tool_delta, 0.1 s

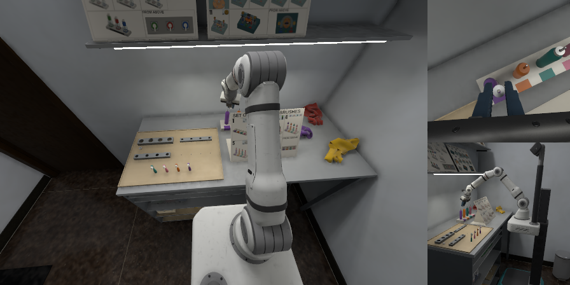R 110 558 759, 14 88 45, 96 0 -29, 18. Base. Camera 759, 0 77 63, 100 0 0

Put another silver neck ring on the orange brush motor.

R528536507498501503482
